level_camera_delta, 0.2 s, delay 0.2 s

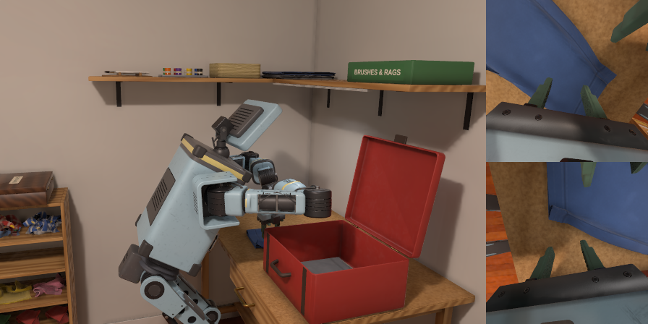R 127 671 1696, -1 97 24, 89 -10 44, 50. L 157 659 1826, 20 98 -7, -89 15 -44, 56. Base. Camera 767, 0 21 98, 100 -2 0

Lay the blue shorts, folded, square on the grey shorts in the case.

R504503491499526504501 L441517491499524510503 B500500500
